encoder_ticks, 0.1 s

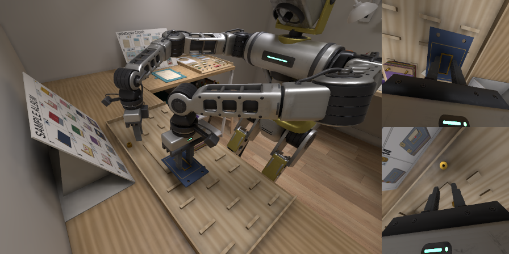R joints 94 24 -105 60 -80 80 -118, 574 -183 66, -1 0 -100, -47 -88 0, 29. L joints 95 10 -104 67 -80 80 -32, 523 31 78, 0 0 -100, 100 3 0, 26. Torso joints 355. Base. Camera 726 324 472, -49 -64 -59, -80 60 2
3113,2324,854,2728,1138,2962,709,29,3132,2161,868,2812,1135,2962,1681,26,355,0,0,2048

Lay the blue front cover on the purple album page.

3092,2288,866,2601,1139,2970,522,29,3137,2128,871,2880,1130,2953,1782,23,355,0,0,2048
